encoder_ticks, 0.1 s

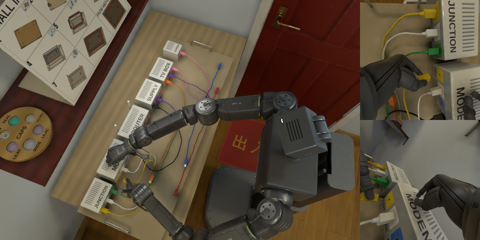R joints 71 -3 -81 33 88 -15 -18, 721 103 106, 35 32 -88, 66 58 47, 0, tips 13 34 102, 13 50 105, 5 37 62, -8 34 55, -18 33 50. L joints 46 32 -47 80 50 -69 147, 643 156 55, 54 -70 -47, 2 -54 84, 2, tips 14 -29 104, 13 -49 105, 6 -38 53, -9 -36 47, -19 -35 42. Torso joints 731. Base. Camera 383 402 1397, 6 -41 -91, -98 -22 3
2856,2012,1130,2428,3046,1875,1845,0,13,34,102,13,50,105,5,37,62,-8,34,55,-18,33,50,2576,2408,1516,2954,2622,1265,3717,2,14,-29,104,13,-49,105,6,-38,53,-9,-36,47,-19,-35,42,731,0,0,2048

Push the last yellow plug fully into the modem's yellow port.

2843,1988,1163,2383,3088,1870,1761,10,13,21,107,13,51,105,5,37,62,-8,34,55,-18,33,50,2579,2404,1516,2943,2624,1267,3710,0,17,-53,93,18,-26,93,6,-38,53,-9,-36,47,-19,-35,42,730,0,0,2048
